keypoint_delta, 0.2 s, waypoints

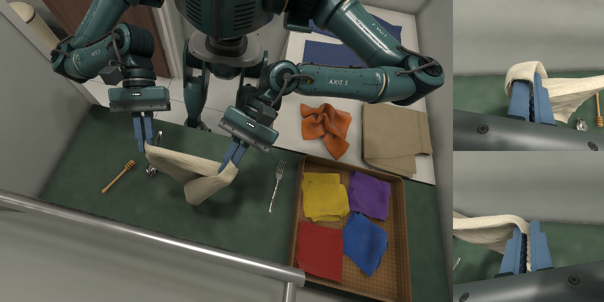R -154 424 170, 7 50 -86, -100 0 -8, 6. L 17 421 118, -47 49 -74, -85 -3 52, 2. Base. Camera 1530, 4 93 36, 100 -5 0

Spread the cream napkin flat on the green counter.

R492497500482499496495499500 L509502496515505492508504498 B500500500
